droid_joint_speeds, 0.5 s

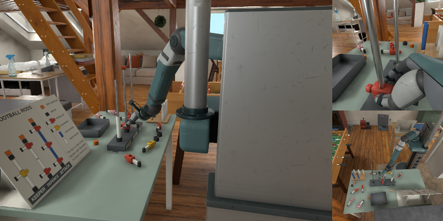R joints -48 75 75 -27 59, 526 575 72, -5 72 -69, 100 8 1, 21, tips 16 28 124, 21 64 126, 5 64 125. Torso joints 696. Base. Camera -611 123 504, 94 20 -28, 21 -98 0

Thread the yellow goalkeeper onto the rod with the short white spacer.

[0.00, 0.00, 0.00, 0.00, 0.00, 0.62, 0.000, -0.011, 0.000, 0.001, 0.015, 0.000, 0.000, 0.015, 0.000, 0.000, 0.000, 0.000, 0.000]
